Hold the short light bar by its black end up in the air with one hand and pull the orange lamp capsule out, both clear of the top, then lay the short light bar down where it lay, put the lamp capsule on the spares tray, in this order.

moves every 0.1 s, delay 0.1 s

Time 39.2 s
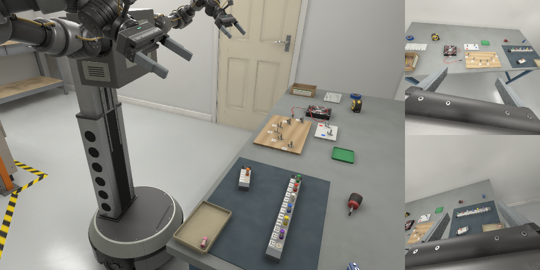C528 R488534398584545470462511408110e377507388 L545544612561559448432505426110e467529690

hold
R500501500 L500502500
R500505500e500505500 L500506500e500505500
R500511500e500512500 L500511500e501513500
R500517500e500517500 L500516500e501519500
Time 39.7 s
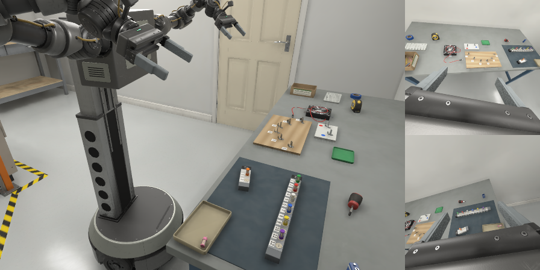C528 R488536398584545470462511408110e377509387 L545547612561559448432505426110e467531690

R500521500e500521500 L500520500e499520500
R500525500e500525499 L500525500e496518501
R500526500e500526499 L500526500e494517502
R500525500e500524499 L499525500e496519501
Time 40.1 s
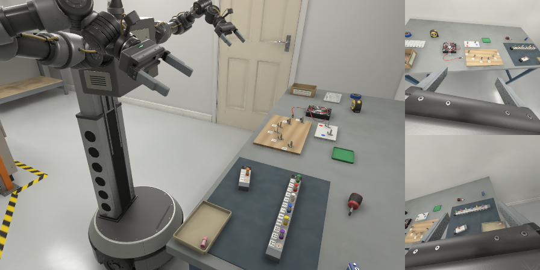C528 R488546398584545470462511408110e377519387 L545557612561559448432505427110e465539691

R500524500e500524500 L499524500e498521501
R500523500e500523500 L500522500e499522500
R500522500e500523500 L500523500e501524500
R500522500e500522500 L500522500e501524500
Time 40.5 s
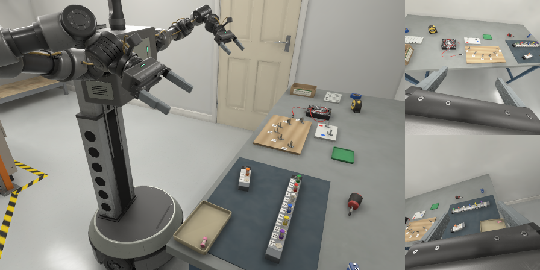C528 R488556398584545470462511408110e377529387 L545567612561559448432505427110e465548691

R500522500e500522500 L500522500e500523500
R500522500e500522500 L500522500e500522500
R499522500e500522500 L500522501e500522500
R500522500e499521500 L500521501e500521500
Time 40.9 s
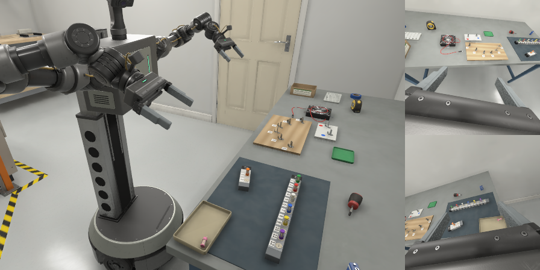C528 R488566398584545470462511408110e377539387 L545576612561559448432505426110e465558691

R500521500e500521500 L500521500e500521500
R500520500e500521500 L500521500e501522500
R500520500e500521500 L500520500e501522500
R500521500e500521500 L500521500e500521500
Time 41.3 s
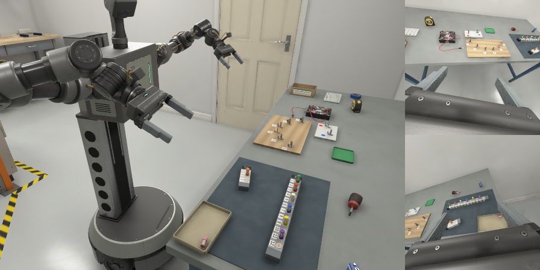C528 R488576398584545470462511408110e377547387 L545586612561559448432505427110e465567691

R500521500e500521500 L500521500e500521500
R500520500e500520500 L500520500e500521500
R500518500e499518501 L500518500e503523499
R500514500e499514502 L500514500e507526498
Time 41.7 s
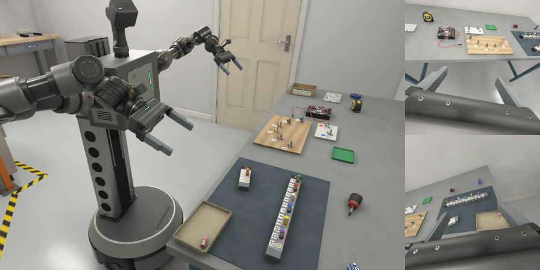C528 R488583398584545470462511408110e377556387 L545593612561559448432505427110e465576691

R500508500e499509502 L500508500e506518498
L500503500e502507499
hold
R499501500
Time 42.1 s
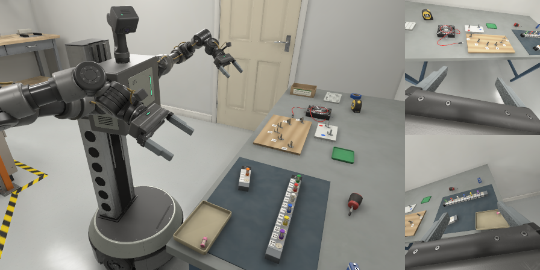C528 R488585398584545470462511408110e377558388 L545595612561559448432505426110e467580690

hold
hold
R500501500502499500460 L500501494499501501460
R501502501504498499460 L500503486497503502460
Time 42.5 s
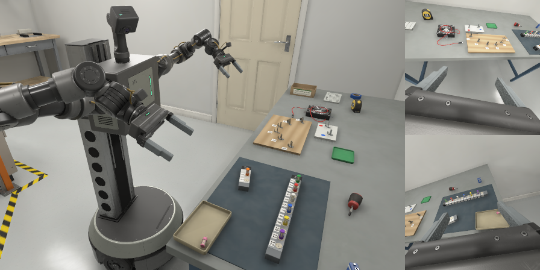C528 R488585398584545471462512408104e377559387 L545595611561559447432504427110e468581690

R502504502507495498460 L502505473494505504460
R503506502510493497460 L503507462491507506461
R505507504514491497460 L503508450489510507500
R505508505516490497500 L504509444488511508500
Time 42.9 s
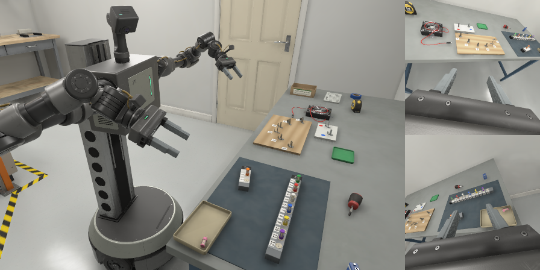C528 R489587399588545485471526408047e379580383 L546598596550557434425490435060e481591683

R505508506516490496500e520565499 L504509442487512508500
R505508505516490496500e507546503 L503509443486512508500
R503507504516490497500e499532505 L502509445486511508500
R502505505517490496500e502531506 L502509444487511508500
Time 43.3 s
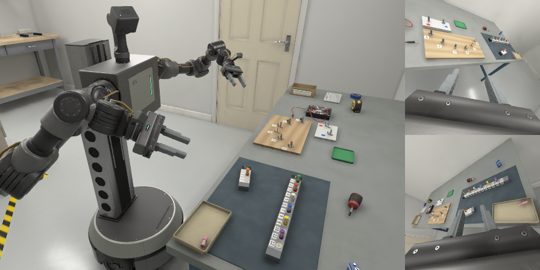C528 R491591402591540513489551415036e384602384 L548602569528545415417467455060e497605670

R503506505517490496500 L503508443488512507500
R504507504516490496500 L502509444490512506500
R503506504516490496500 L500509445495511502500
R502506505516490496500 L497509446500510498500
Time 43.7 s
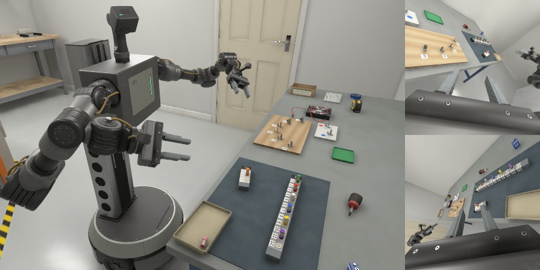C528 R492593403590531532502568427036e387614387 L549606548512537408414457472060e509614652

R502505505516489496500 L495509445505511494500
R502505504516490497500 L494510444509511491500
R503504505515493499500 L494511445510511490500
R503502508514496501500 L494511447510511490500e523479450
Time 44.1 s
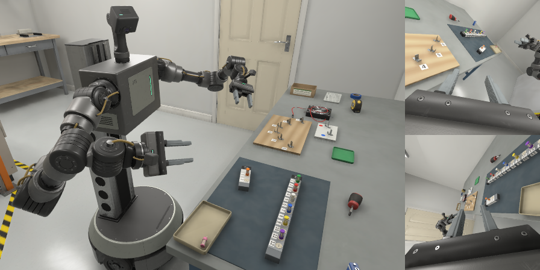C528 R493595406585517550514584448036e390622389 L546611522500547412405471484060e521611631

R504498511512500505500 L494510447511511490500e520472450
R504496513511504510500 L495510448511510489500e516472448
R504494515509507513500 L495510447511510489500e512472444
R505494517508509515500 L495511447511511490500e508467444
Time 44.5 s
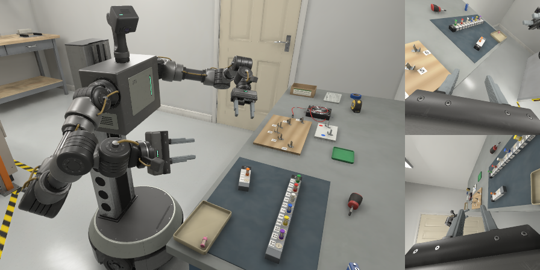C528 R495594412585522548497592461036e392621389 L544615499495561421401488497060e528600609

R505494517508510515500 L495510447510511490500e505464441
R505494516508509515500 L496510448510510490500
R504494517508509515500 L496511448509509490500
R504493517508509515500 L496512450508508491500
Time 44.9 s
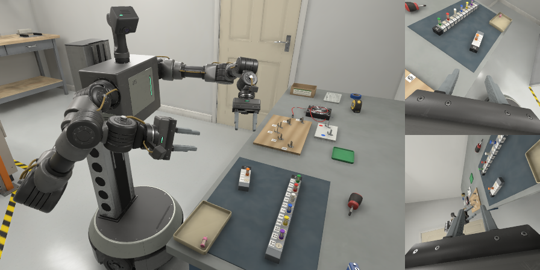C528 R497592418585535540475593472036e395609385 L543619479493571430400499510060e528586583

R504494517509509515500 L496516453506506493500
R504494516509509515500 L498517456504504496500
R503494515507508514500e524472496 L499518461502502498500
R503495513506507512500e524476498 L499516468
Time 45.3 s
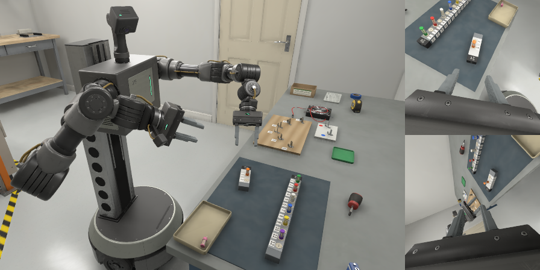C528 R499589425580549534453587488036e403596382 L542626461492577436402505518060e520580559

R501496510504505508500e517483499 L499512479
R501497507503503505500e512490500 L500507487
R500498503501502503500 L501503494
hold
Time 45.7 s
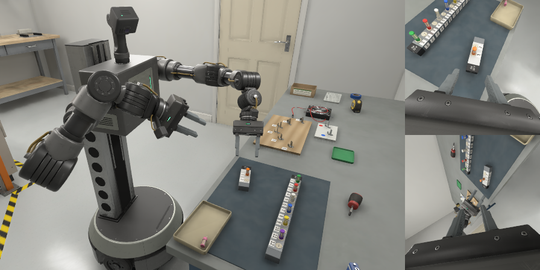C528 R499588427578554532444583495036e408591382 L542630454493576436402505517060e515580551

R500500501 L500501500
L500500500
hold
hold
L500503497500500500488
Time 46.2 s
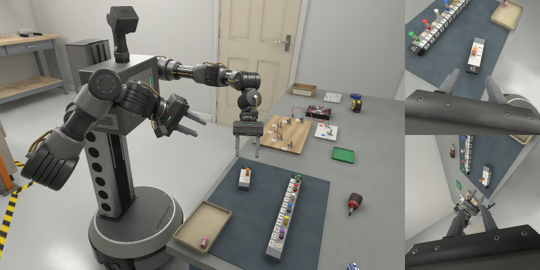C528 R499588427578554532444583495036e409591382 L541630454493576436402505517060e515581551

L499508494
L498513489
L497517486500499500500
L498517486
